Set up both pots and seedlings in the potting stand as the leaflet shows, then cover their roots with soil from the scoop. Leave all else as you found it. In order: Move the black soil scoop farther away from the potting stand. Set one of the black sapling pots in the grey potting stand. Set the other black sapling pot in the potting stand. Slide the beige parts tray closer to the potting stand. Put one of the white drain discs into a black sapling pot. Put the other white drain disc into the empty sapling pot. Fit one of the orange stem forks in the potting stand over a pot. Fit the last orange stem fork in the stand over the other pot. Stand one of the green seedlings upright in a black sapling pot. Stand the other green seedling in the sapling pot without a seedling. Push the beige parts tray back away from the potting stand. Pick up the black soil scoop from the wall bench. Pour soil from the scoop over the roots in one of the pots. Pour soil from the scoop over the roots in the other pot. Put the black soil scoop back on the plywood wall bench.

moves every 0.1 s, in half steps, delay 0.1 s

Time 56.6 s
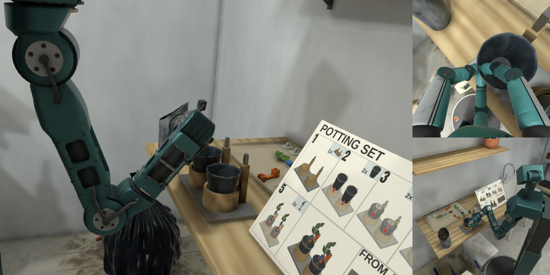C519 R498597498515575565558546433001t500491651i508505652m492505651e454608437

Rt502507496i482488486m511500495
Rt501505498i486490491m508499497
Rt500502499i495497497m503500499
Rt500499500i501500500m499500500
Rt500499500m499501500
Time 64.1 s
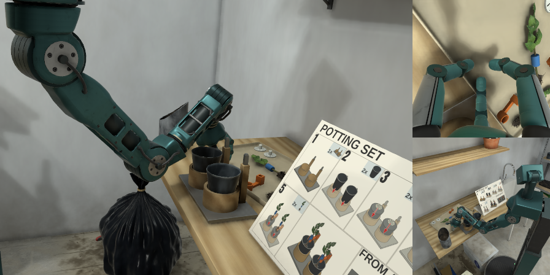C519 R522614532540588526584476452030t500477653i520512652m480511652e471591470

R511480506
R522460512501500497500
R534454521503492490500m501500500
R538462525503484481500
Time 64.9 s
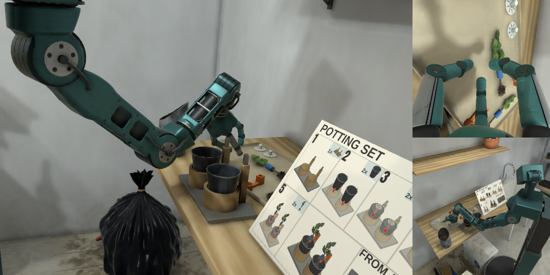C519 R534605540552577536585457470031t500476653i520512652m479512653e476584474

R529496523497464462500
R527496524496464463500
R524496522494462464500
R524494521494462464500
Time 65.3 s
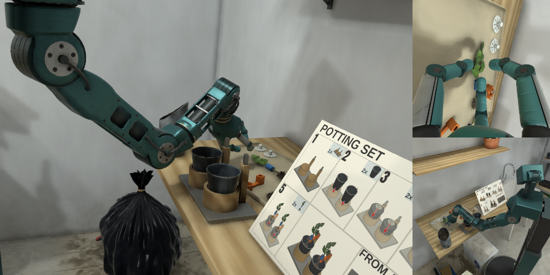C519 R540604546560562550575434493031t500476653i520512652m479512653e476585475

R523494519492464464500
R520492518489464463500
R520490518487464464500
R520490518487464464500
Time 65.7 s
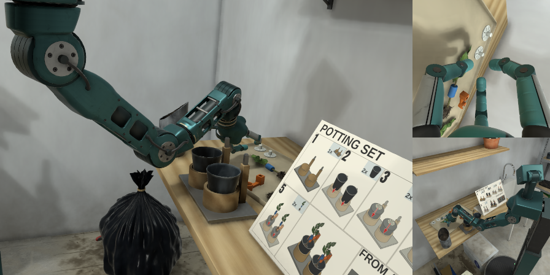C519 R545602550559550563553417517031t500476653i520512652m479512653e476584475

R519490516486466465500
R517488515486466465500
R516488513483466464500
R516488513481466464500
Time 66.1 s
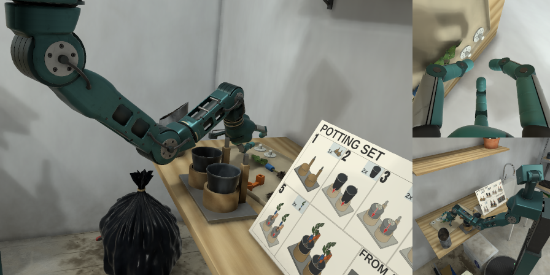C519 R549599554553543573522410537031t500476653i520512652m479512653e477582476

R514488514479466465500
R515486511479466465500
R513488512480468467500
R513488512477468466500
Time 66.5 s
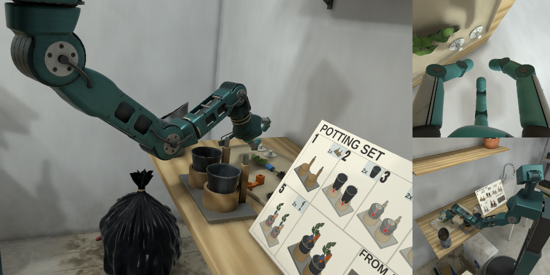C519 R552597557544542579488415552031t500476653i520512652m479512653e479580477

R511488511476468467500
R510488509476468467500
R511486511476470467500
R511488511474470468500
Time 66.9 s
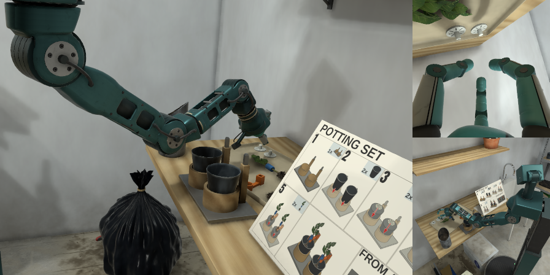C519 R555594559535547581455433558031t500476653i520512652m479512653e480577479

R510488509472470468500
R507488508472470468500
R507490508472472468500
R509490507470472469500
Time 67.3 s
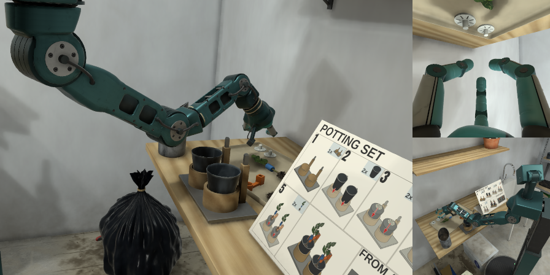C519 R557592561529556578428459557031t500476653i520512652m479512653e482573482

R509490507470472469500
R509490505470472469500
R509492505468474470500
R507490506468474470500
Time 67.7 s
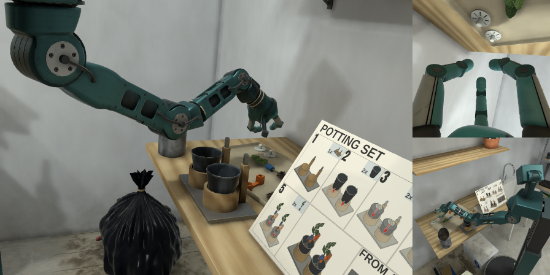C519 R559590562528567569411490545031t500476653i520512652m479512653e482569484

R507490506466474469500
R509490505466476469500
R509488505466476471500
R509488505466476471500
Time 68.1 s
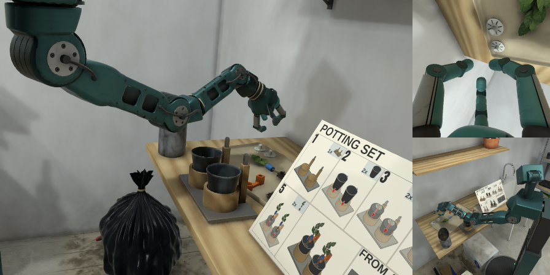C519 R561588563532576556406520526031t500476653i520512652m479512653e482565488

R509488505466476471500
R509486505466478469500
R509482507464478469500
R507482508464478469500
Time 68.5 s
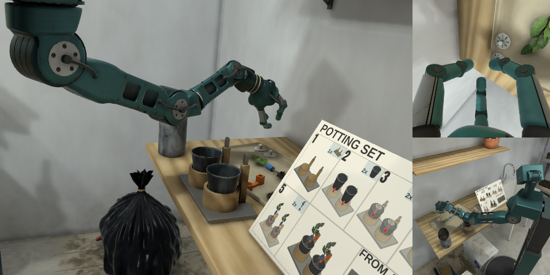C519 R563586563541581541411545501031t500476653i520512652m479512653e481562490

R507478508466480471500
R507482508469482472500
R507482506476484478500
R504488505482490483500
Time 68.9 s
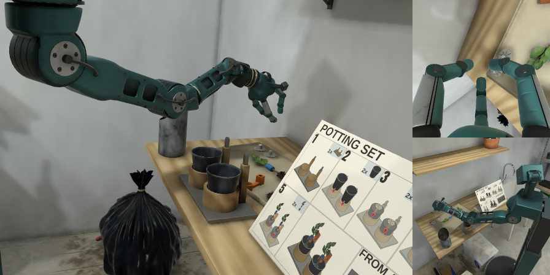C519 R565581565553580528424559475031t500476653i520512652m479512653e480558493

R503492503
R501498502497498499500
hold
R499500498500500500500
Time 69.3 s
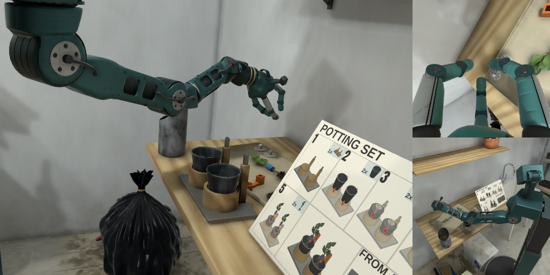C519 R565580565556579525427561469031t500476653i520512652m479512653e480557494

hold
hold
R500502500
R500510500e500510500
R500524500e500524500
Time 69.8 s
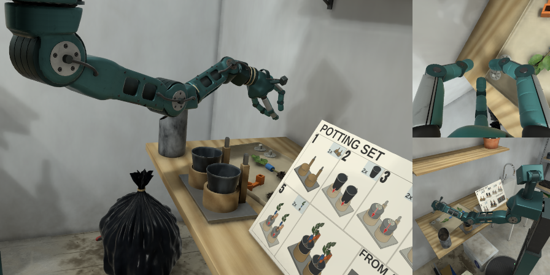C519 R565580565556579525428561469031t500476653i520512652m479512653e480557494

R500538500e500538500
R500550500e500544500
R500552500e499544498
R500544500e500540500
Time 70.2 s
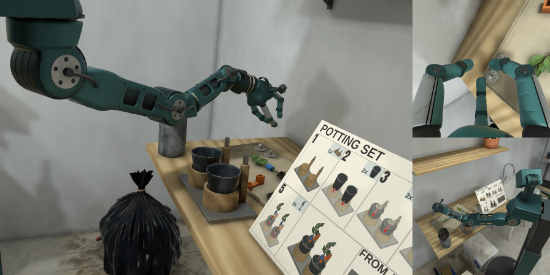C519 R565588565556579525427561469031t500476653i520512652m479512653e480564494

R500538500e500540500
R500540500e500542500
R500540500e500542500
R500536500e500540500
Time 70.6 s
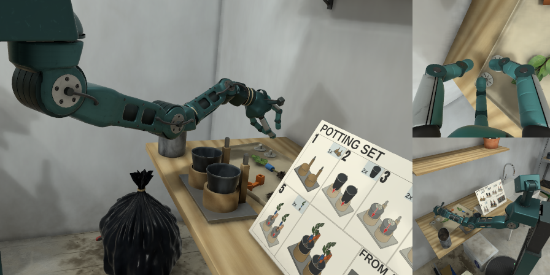C519 R565597565556579525428561469031t500476653i520512652m479512653e479573494

R500524500e503534501
hold
hold
hold
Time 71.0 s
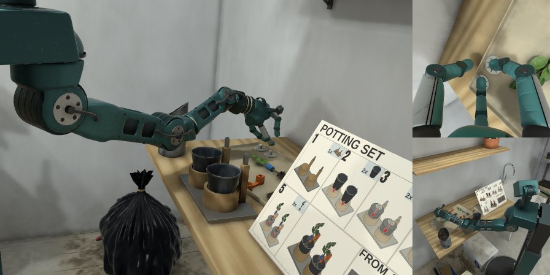C519 R565603565556579525427561469031t500476653i520512652m479512653e480580494

hold
hold
R503520503
R505536507
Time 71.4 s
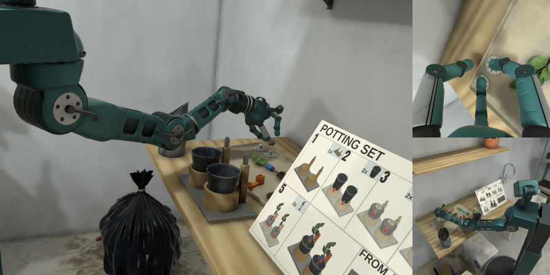C519 R565603565556579525428561469031t500476653i520512652m479512653e480580494

R505540507500502500500
R506534504
R506530504
R505528502
